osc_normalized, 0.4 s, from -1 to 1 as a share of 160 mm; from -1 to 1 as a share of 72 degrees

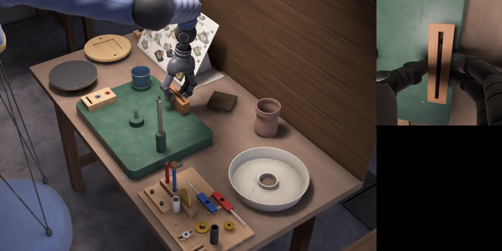R 680 -399 864, -15 3 -99, 99 0 -15, 29, tips 0 -26 176, 15 26 178, -15 26 178. Base. Camera -169 -1779 2106, 41 63 -65, 84 -55 0

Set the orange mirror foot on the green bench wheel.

[-0.004, 0.001, -0.056, 0.000, 0.000, 0.000, 0.81, 0.000, -0.035, 0.016, 0.000, 0.025, 0.013, 0.000, 0.017, 0.006, 0.000, 0.000, 0.000]
